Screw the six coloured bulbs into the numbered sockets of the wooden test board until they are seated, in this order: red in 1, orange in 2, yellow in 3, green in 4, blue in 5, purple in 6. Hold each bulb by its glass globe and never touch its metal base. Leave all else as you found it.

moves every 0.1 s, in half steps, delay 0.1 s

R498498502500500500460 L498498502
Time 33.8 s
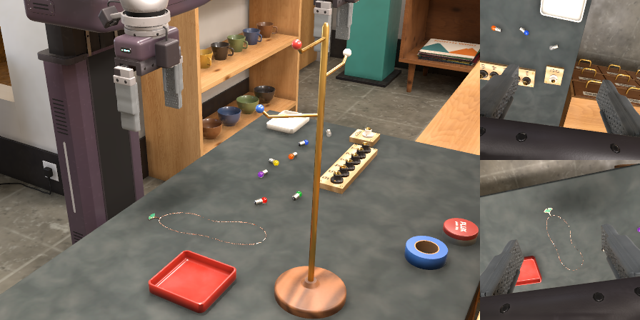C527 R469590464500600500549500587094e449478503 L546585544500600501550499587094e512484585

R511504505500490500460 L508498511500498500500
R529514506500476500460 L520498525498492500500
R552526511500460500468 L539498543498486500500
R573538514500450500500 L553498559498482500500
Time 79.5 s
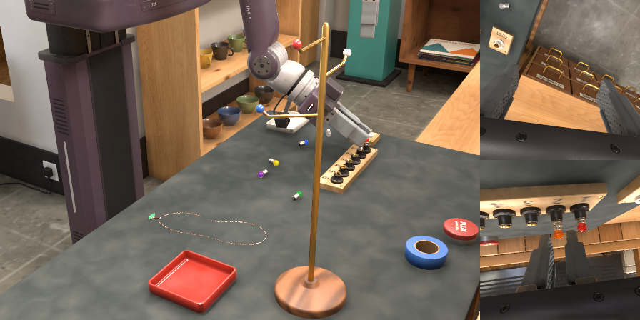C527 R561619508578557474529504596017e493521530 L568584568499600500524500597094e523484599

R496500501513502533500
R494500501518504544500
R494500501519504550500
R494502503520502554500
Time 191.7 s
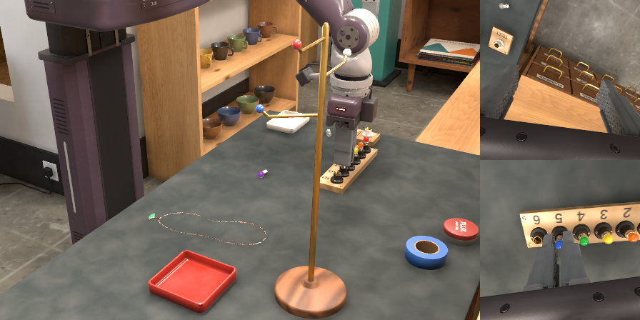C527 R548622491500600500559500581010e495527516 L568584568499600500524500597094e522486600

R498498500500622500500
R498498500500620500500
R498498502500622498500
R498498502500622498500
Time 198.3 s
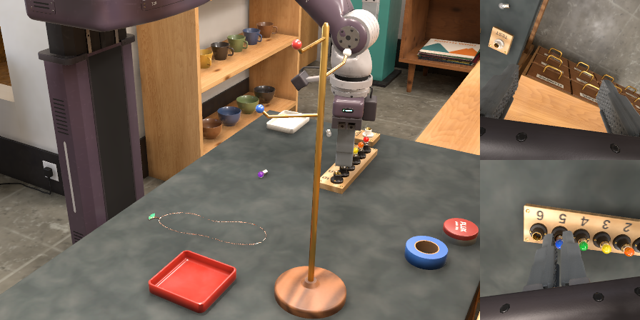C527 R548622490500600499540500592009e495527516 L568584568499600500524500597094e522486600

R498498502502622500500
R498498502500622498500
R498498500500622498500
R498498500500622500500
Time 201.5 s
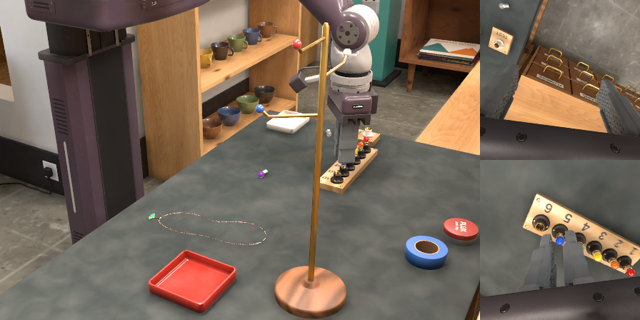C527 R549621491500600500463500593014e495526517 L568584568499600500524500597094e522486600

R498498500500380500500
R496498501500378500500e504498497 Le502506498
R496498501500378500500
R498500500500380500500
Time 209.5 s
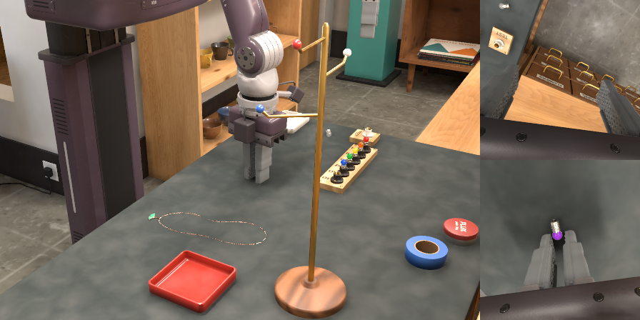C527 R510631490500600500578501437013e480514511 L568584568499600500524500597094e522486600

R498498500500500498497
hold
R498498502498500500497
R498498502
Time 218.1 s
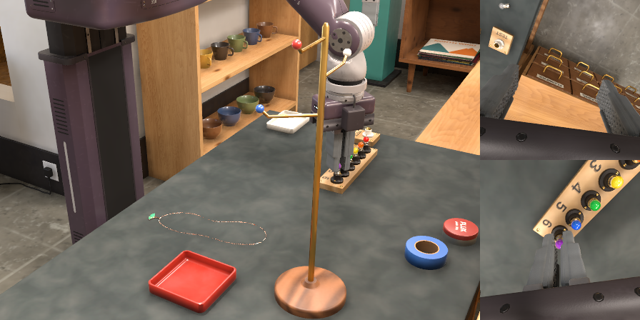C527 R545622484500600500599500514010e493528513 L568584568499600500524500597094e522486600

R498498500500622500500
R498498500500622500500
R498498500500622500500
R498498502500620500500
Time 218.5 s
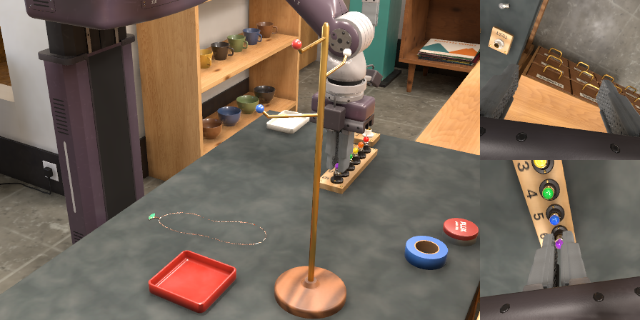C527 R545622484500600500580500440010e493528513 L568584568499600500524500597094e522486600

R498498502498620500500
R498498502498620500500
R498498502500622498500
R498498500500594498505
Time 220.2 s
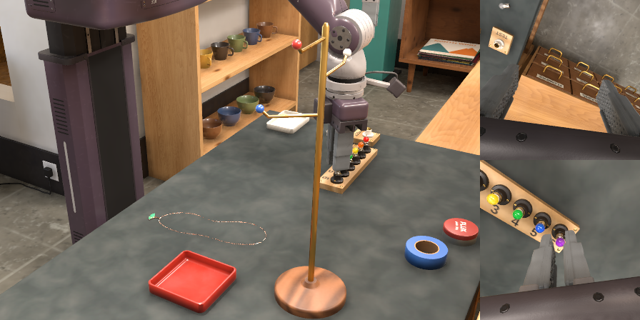C527 R545621484500600500539500408015e493527513 L568584568499600500524500597094e522486600

R498498500500380500500
R498498500500378500500
R498496502500376500500
R496496503500378500500
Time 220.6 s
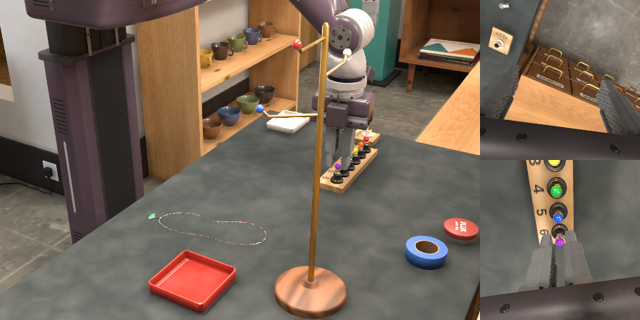C527 R545621484500600500599500484015e493527513 L568584568499600500524500597094e522486600

R498498502500378500500
R498498500500380500500
R498498500500380500500
R498498500500378500500
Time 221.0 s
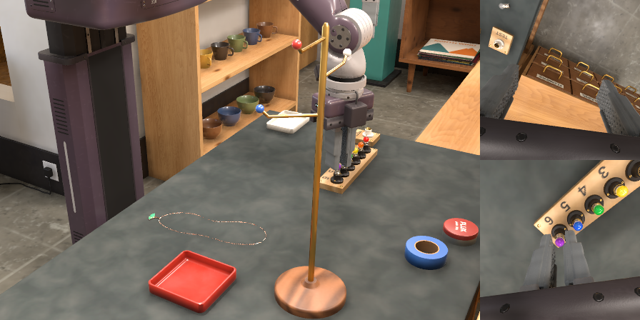C527 R545621484500600500581500558015e493526513 L568584568499600500524500597094e522486600

R498498502500378502500
R498498502500378502500
R498498502500378500500
R496498503500378500500
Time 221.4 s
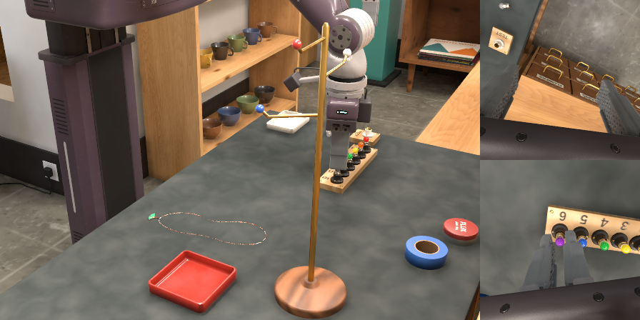C527 R545621484500600500506500600015e493527513 L568584568499600500524500597094e522486600

R496498501500378500500
R498496500500378500500
R498498500500380500500
R498498502500378500500
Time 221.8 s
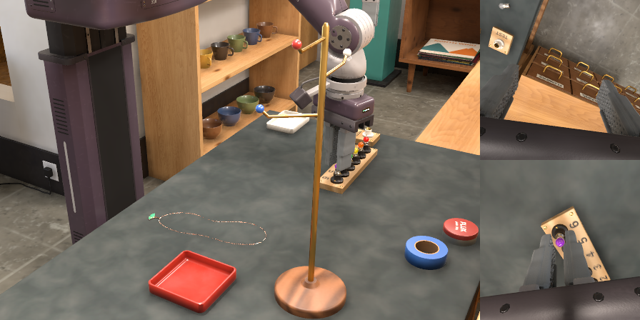C527 R545621484500600500425500567015e493527513 L568584568499600500524500597094e522486600

R496500503500378500500
R498500502500378498500
R498502502500378498500
R498504500500378500500
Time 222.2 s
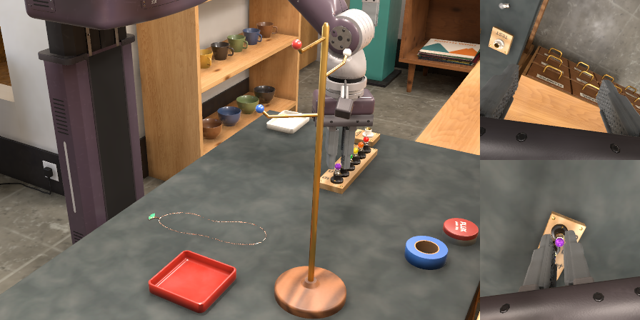C527 R545621484500600500401500483015e493527513 L568584568499600500524500597094e522486600

R498504500500406500500
R498500502500454500500
R496498503500488500500
hold
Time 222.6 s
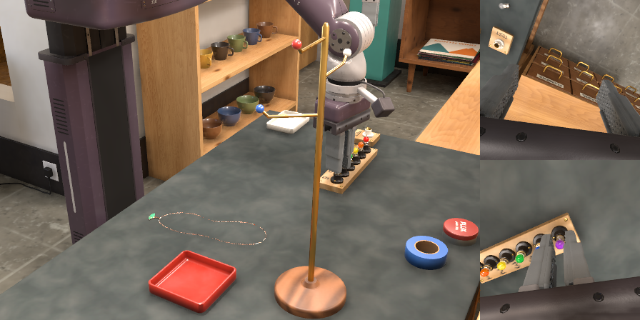C527 R545622484500600500432500427015e493528513 L568584568499600500524500597094e522486600

hold
hold
R498498500500500500497
R498498500500500500496
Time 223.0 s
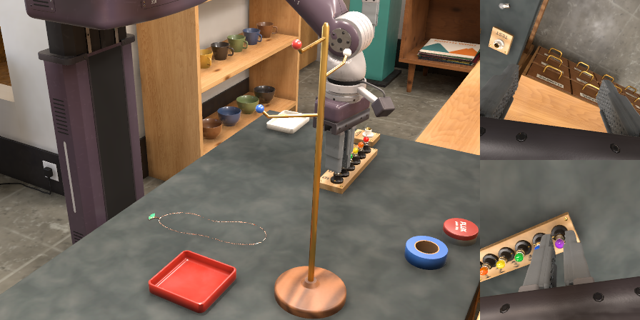C527 R545622484500600500432500426014e493528513 L568584568499600500524500597094e522486600

R498498502500500500497
hold
hold
hold
R498498502500526498500
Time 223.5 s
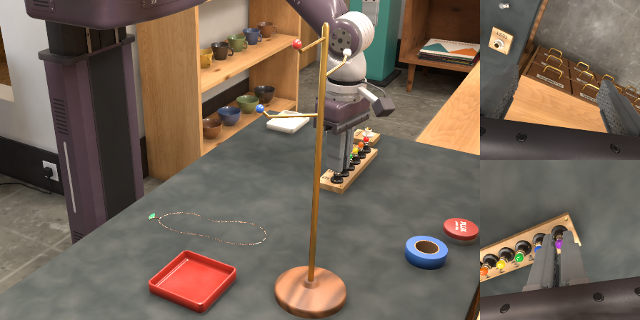C527 R545622484500600500432500426010e493528513 L568584568499600500524500597094e522486600

R498498502500574498500
R498498500500610500500
R498498500500620500500
R498498502500622500500
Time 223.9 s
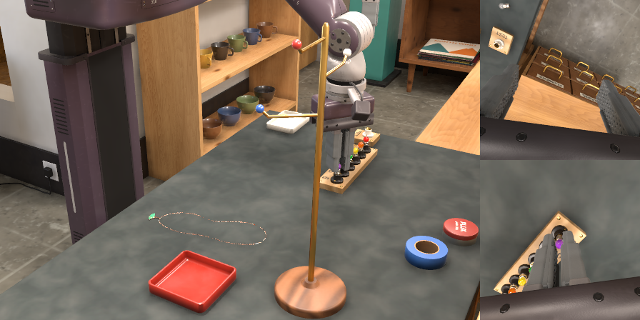C527 R545622484500600500401500486010e493528513 L568584568499600500524500597094e522486600

R498498502500622500500
R498498502500622500500
R498498502500622500500
R498498502500622500500
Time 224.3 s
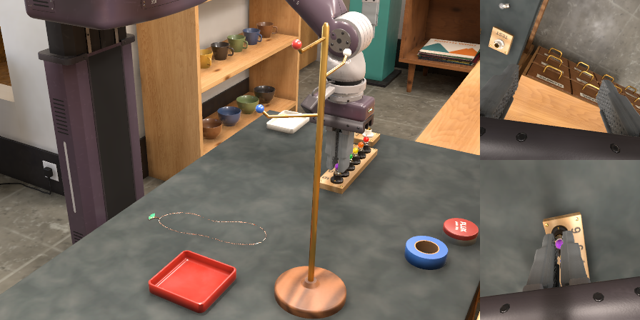C527 R545622484500600500428500569010e493528513 L568584568499600500524500597094e522486600

R498498500500620500500
R498498500500622500500
R498498500500622500500
R498498502500622500500
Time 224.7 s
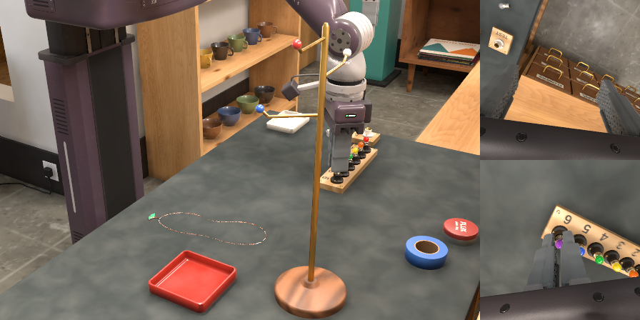C527 R545622484500600500498500600010e493528513 L568584568499600500524500597094e522486600

R498498502500620500500
R498498502500620500500
R498498500500622498500
R498498500500622498500
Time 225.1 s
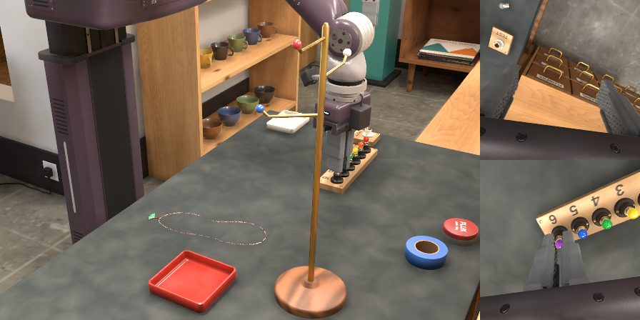C527 R545622484500600500576500565010e493528513 L568584568499600500524500597094e522486600

R498498500500622500500
R498498502500620500500
R498498502500622500500
R498498502500620500500
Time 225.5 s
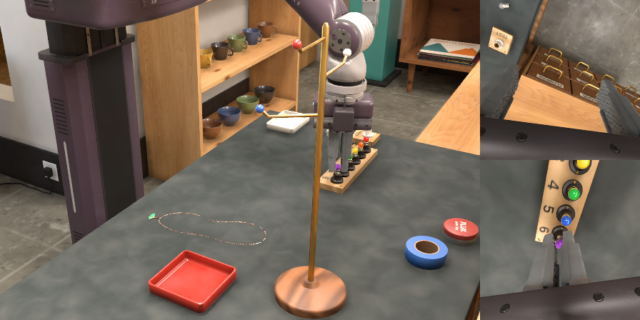C527 R545622484500600500595500470010e493528513 L568584568499600500524500597094e522486600

R498498502500622500500
R498498500498622498500
R498498500498622498500
R498498500500620500500
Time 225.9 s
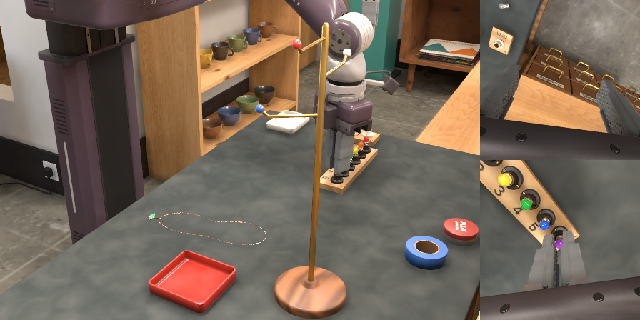C527 R545622484500600500546500411010e493528513 L568584568499600500524500597094e522486600

R498498502500622500500
R498498502500596500505
R498498502500548498500
hold
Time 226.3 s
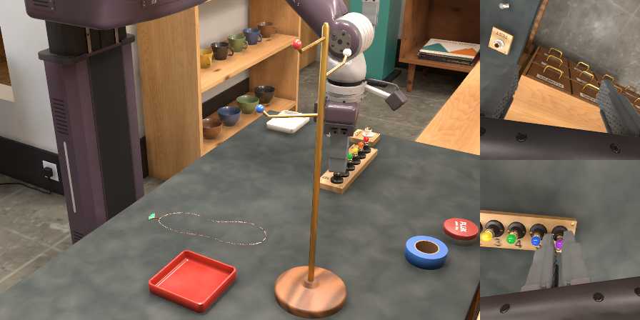C527 R545622484500600500472500404015e493528513 L568584568499600500524500597094e522486600

hold
R498494500500472500500
R498490500500426500500
R498488500500392500500
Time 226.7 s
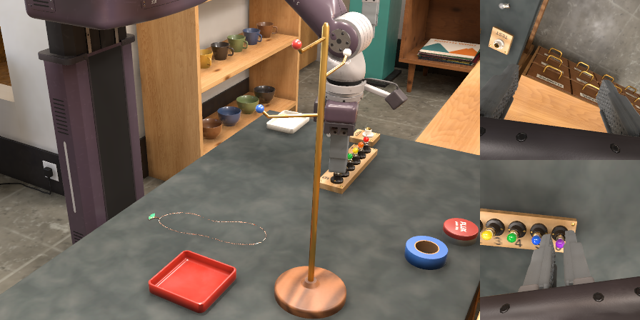C527 R545622484501600500485500401015e493528513 L568584568499600500524500597094e522486600

R496492503498378500500
R496494503500378500500
R498496502500378500500
R498498500500378500500
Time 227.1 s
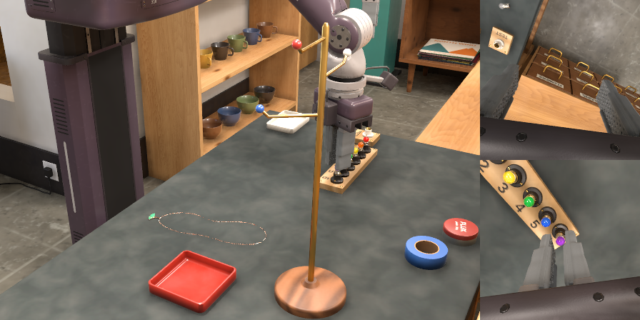C527 R545621484500600500575500434015e493527513 L568584568499600500524500597094e522486600

R498498500500378500500
R498496500500378500500
R498496502500378500500
R498498502500378500500
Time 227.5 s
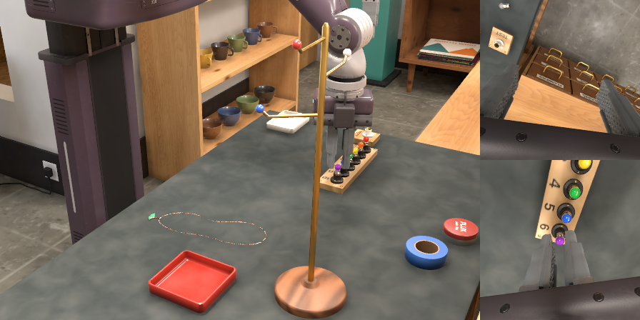C527 R545620484501600500600499506015e493527513 L568584568499600500524500597094e522486600

R496498503500378500500
R498498500500378500500
R498498500500378500500
R496498503500380500500
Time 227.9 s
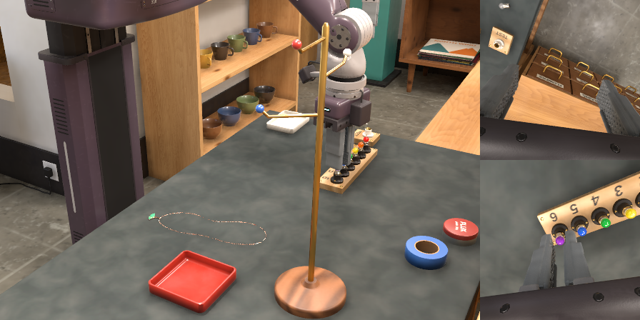C527 R545620484501600500558500582015e493526513 L568584568499600500524500597094e522486600

R498498502498378500500
R498498502498378500500
R498498502500378500500
R498498500500378500500
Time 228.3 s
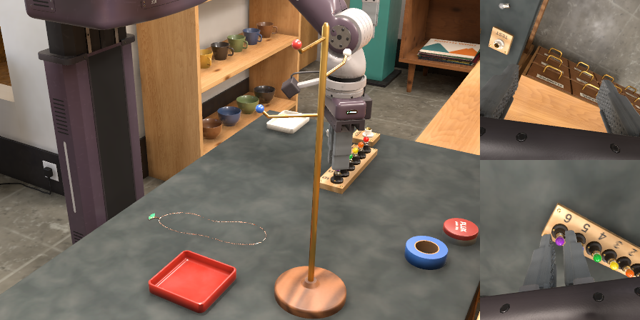C527 R545620484500600500461500592015e493527513 L568584568499600500524500597094e522486600

R498498500500378500500
R498496502500378500500
R496496503500378500500
R496498503498378500500
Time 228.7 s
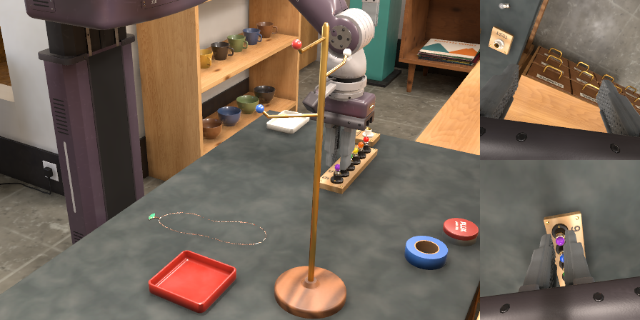C527 R545620484500600500408500538015e493527513 L568584568499600500524500597094e522486600

R498502500500378500500
R498506500500380500500
R498508500500378500500
R498506502500404498500
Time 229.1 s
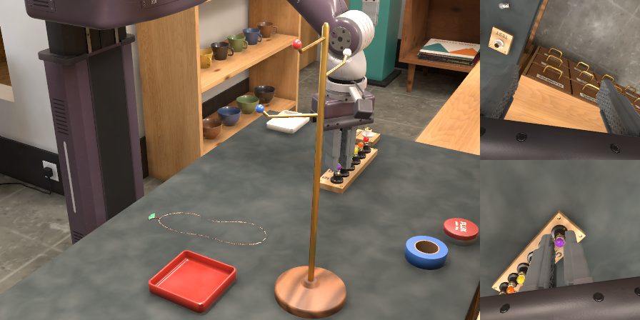C527 R545622484500600500418500442015e493528513 L568584568499600500524500597094e522486600

R498500502500452498500
hold
R498498502500500500500
hold
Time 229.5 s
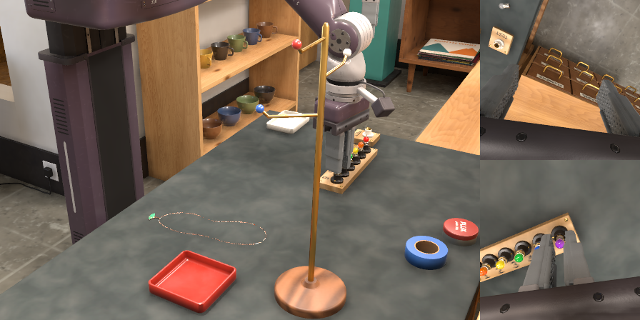C527 R545622484500600500433500426015e493528513 L568584568499600500524500597094e522486600

hold
hold
R496498501500500500497
R496498501500500500496
hold
